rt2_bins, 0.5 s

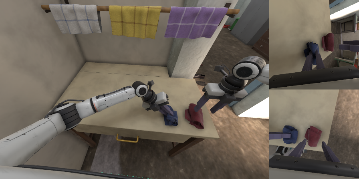R 443 -320 887, 0 1 -100, 0 -100 -1, 71. L 443 -163 814, -3 -69 -72, -3 -72 69, 13. Base. Head 6 49. Camera 148 8 1341, 66 7 -75, 10 -100 0

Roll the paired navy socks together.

0 128 128 128 128 128 128 114 128 129 127 126 129 129 238 128 128 128 128 128
